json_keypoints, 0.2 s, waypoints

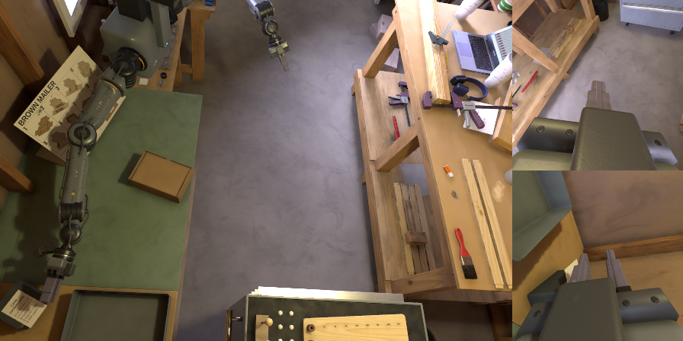R 206 -1126 1004, 16 -99 -6, 2 -6 100, 28. L 680 177 964, 66 -45 -60, -73 -57 -37, 0. Base. Camera 701 -1070 2238, 0 45 -89, 95 29 15
{"right": {"points": [186.9, -1008.2, 1010.4, 206.0, -1125.1, 979.5, 206.8, -1127.7, 1027.7]}, "left": {"points": [600.3, 230.2, 1036.9, 672.3, 171.1, 960.7, 686.9, 182.6, 968.2]}, "base": [0.0, 0.0, 0.000]}

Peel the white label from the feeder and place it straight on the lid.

{"right": {"points": [187.0, -1008.2, 997.4, 206.0, -1125.0, 966.5, 206.8, -1127.7, 1014.7]}, "left": {"points": [600.2, 230.2, 1024.8, 672.2, 171.0, 948.6, 687.0, 182.7, 956.2]}, "base": [0.2, -0.1, 0.000]}
